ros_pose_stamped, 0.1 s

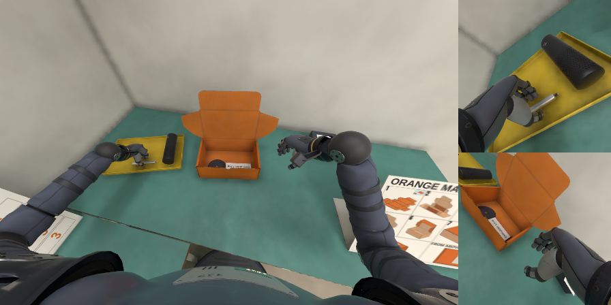R 456 -169 194, 7 3 -100, 91 40 7, 44, tips 15 17 125, 21 76 126, 4 77 125, -12 77 122, -27 79 109. L 519 450 24, -1 0 -100, -98 -18 1, 30, tips 15 -25 125, 21 -70 125, 4 -69 125, -13 -70 121, -27 -72 109. Base. Head 5 52. Camera 125 6 630, 62 5 -78, 8 -100 0
right_pose: {position: {x: 0.4557, y: -0.1688, z: 0.1942}, orientation: {x: 0.547, y: 0.836, z: 0.030, w: 0.019}}
right_gripper: {position: 0.0443}
right_thumb: {thumb_x: 0.0151, thumb_y: 0.0172, thumb_z: 0.1246}
right_index: {index_x: 0.0208, index_y: 0.0765, index_z: 0.1257}
right_middle: {middle_x: 0.0039, middle_y: 0.0767, middle_z: 0.1251}
right_ring: {ring_x: -0.0125, ring_y: 0.0773, ring_z: 0.1215}
right_little: {little_x: -0.0272, little_y: 0.0791, little_z: 0.1093}
left_pose: {position: {x: 0.5187, y: 0.4502, z: 0.0235}, orientation: {x: 0.768, y: -0.640, z: -0.006, w: 0.003}}
left_gripper: {position: 0.0297}
left_thumb: {thumb_x: 0.0152, thumb_y: -0.0249, thumb_z: 0.1245}
left_index: {index_x: 0.0207, index_y: -0.0696, index_z: 0.1251}
left_middle: {middle_x: 0.0042, middle_y: -0.0695, middle_z: 0.1250}
left_ring: {ring_x: -0.0125, ring_y: -0.0704, ring_z: 0.1213}
left_little: {little_x: -0.0272, little_y: -0.0724, little_z: 0.1094}
base: {forward: 0.0000, left: 0.0000, turn_left: 0.000}
head: {pan: 0.080, tilt: 0.902}

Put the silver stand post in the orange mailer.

right_pose: {position: {x: 0.4556, y: -0.1689, z: 0.1941}, orientation: {x: 0.547, y: 0.836, z: 0.030, w: 0.019}}
right_thumb: {thumb_x: 0.0153, thumb_y: 0.0170, thumb_z: 0.1248}
right_middle: {middle_x: 0.0039, middle_y: 0.0768, middle_z: 0.1259}
right_ring: {ring_x: -0.0124, ring_y: 0.0769, ring_z: 0.1215}
right_little: {little_x: -0.0271, little_y: 0.0793, little_z: 0.1093}
left_pose: {position: {x: 0.5181, y: 0.4500, z: 0.0166}, orientation: {x: 0.769, y: -0.640, z: -0.006, w: 0.002}}
left_gripper: {position: 0.0244}
left_thumb: {thumb_x: 0.0152, thumb_y: -0.0312, thumb_z: 0.1230}
left_index: {index_x: 0.0207, index_y: -0.0672, index_z: 0.1251}
left_middle: {middle_x: 0.0042, middle_y: -0.0689, middle_z: 0.1250}
left_ring: {ring_x: -0.0126, ring_y: -0.0685, ring_z: 0.1213}
left_little: {little_x: -0.0272, little_y: -0.0708, little_z: 0.1094}
